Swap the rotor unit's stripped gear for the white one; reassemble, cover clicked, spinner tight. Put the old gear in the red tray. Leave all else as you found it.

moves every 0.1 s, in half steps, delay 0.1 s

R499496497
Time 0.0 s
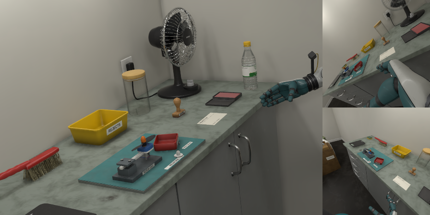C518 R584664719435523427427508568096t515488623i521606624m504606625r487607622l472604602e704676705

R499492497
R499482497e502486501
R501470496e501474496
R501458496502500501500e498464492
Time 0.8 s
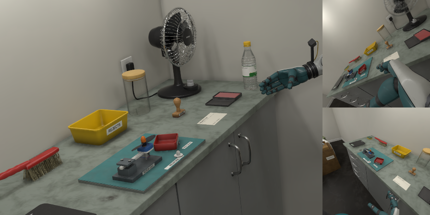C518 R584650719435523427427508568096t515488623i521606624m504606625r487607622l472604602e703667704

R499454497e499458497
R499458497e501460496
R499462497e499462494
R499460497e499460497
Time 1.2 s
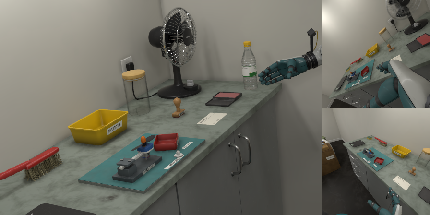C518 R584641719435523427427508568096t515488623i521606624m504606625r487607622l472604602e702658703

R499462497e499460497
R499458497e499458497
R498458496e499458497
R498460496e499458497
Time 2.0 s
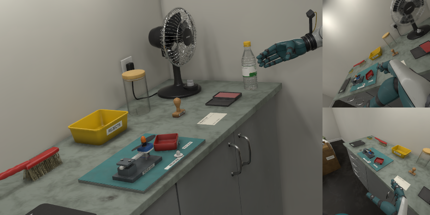C518 R584624719435523427427508568096t515488623i521606624m504606625r487607622l472604602e701642701

R499484497e504474498
hold
hold
hold
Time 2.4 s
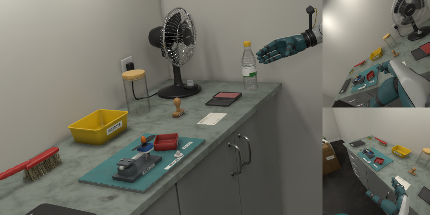C518 R584622719435523427427508568096t515488623i521606624m504606625r487607622l472604602e701637700

hold
R498494496
B501500502
B504501509
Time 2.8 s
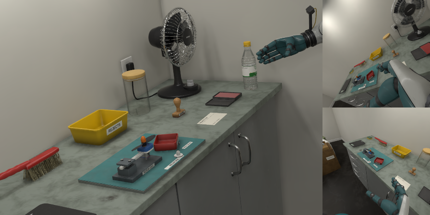C518 R584622719435523427427508568096t515488623i521606624m504606625r487607622l472604602e701637700

B508502520
B512503531
B517504542
B521505551
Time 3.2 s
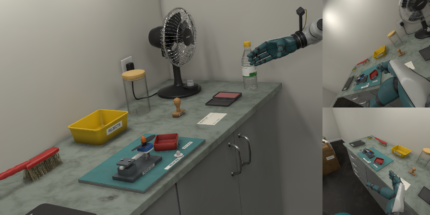C518 R573621715441523423422508562096t515488623i521606624m504606625r487607622l472604602e692637703

B524506559
B527507565
B529508571
B530509577
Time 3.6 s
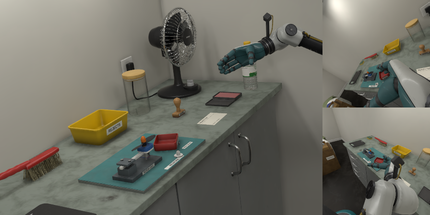C518 R544621701456523413412508547096t515488623i521606624m504606625r487607622l472604602e666637711

B531509578
B531509577
B531509577
B530508575
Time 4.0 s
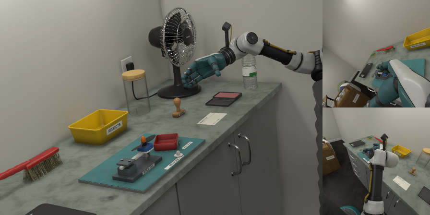C518 R512621676478523405403508525096t515488623i521606624m504606625r487607622l472604602e628637715

B528508569
B525507563
B522506556
B519505547
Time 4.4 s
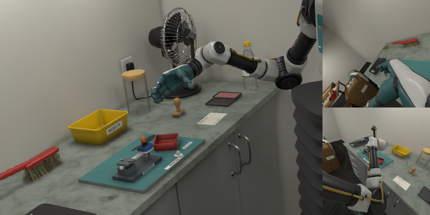C518 R490622649498523403400508504096t515488623i521606624m504606625r487607622l472604602e594637710

B515504537
B511502527
B507501516
hold
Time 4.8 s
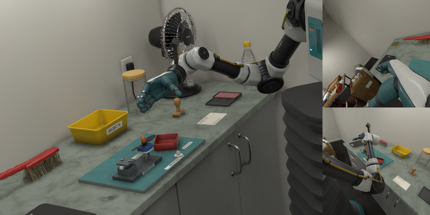C518 R481621633508523403401508494096t515488623i521606624m504606625r487607622l472604602e576637705

hold
hold
hold
hold
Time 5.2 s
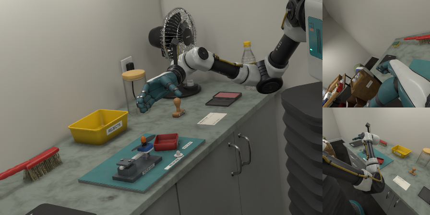C518 R481621633508523403400508494096t515488623i521606624m504606625r487607622l472604602e575637704

R497502501506502506500
R496506507514506512500
R495510511521508519500
R494510513523510523500
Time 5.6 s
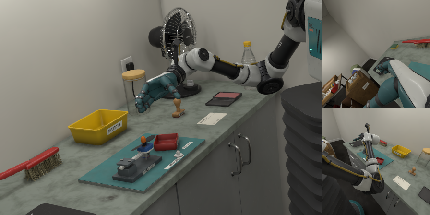C518 R480623634504530405400502497096t515488623i521606624m504606625r487607622l472604602e576637704

R494510513525510524500
R494512513528510523500
R494514515528510523500
R494512515525510524500
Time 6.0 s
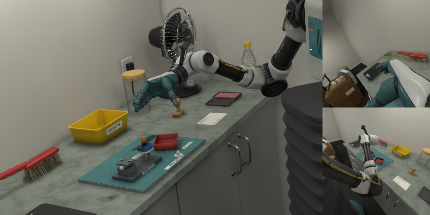C518 R478627638490548413401484503096t515488623i521606624m504606625r487607622l472604602e578639702

R493514517525510524500
R493514517526510522500
R494512515526510522500
R496512517526510522500
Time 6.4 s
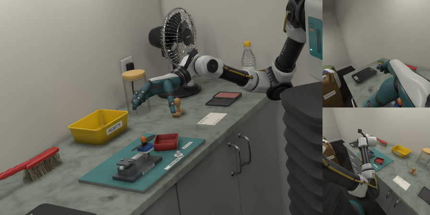C518 R476631643474561425406466505096t515488623i521606624m504606625r487607622l472604602e582642700

R496512517526510522500
R496512517528510523500
R496512517528510523500
R496512517526512522500
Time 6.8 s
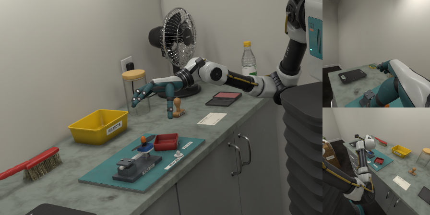C518 R474634648457568441414449504096t515488623i521606624m504606625r487607622l472604602e586646696

R496512517526512522500
R496512517526510522500
R497512515529510522500
R499512516529512522500
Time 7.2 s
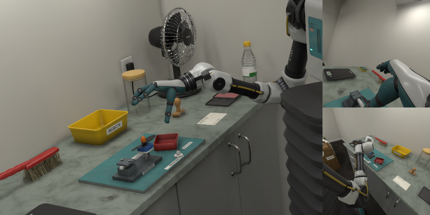C518 R473637653442570459424435498096t515488623i521606624m504606625r487607622l472604602e591650690

R498510513527512521500
R497510512525510520500
R496508509523510516500
R498504506518508512500
